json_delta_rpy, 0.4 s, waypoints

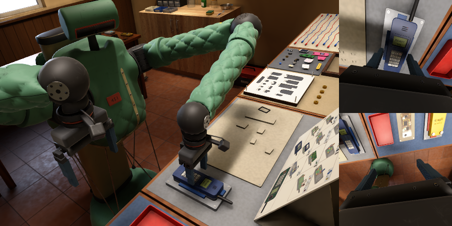R 529 -439 260, 0 0 -100, 0 -100 0, 110. L 643 -187 54, 1 1 -100, -3 -100 -1, 64. Camera 954 -671 659, -53 65 -54, 81 57 -11

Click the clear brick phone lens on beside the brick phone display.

{"right": {"position": {"x": 0.0, "y": 1.2, "z": 0.4}}, "left": {"position": {"x": 11.3, "y": 145.5, "z": 20.3}, "rotation": {"roll": 0.0, "pitch": 0.1, "yaw": 21.4}, "grip": 0.49}}
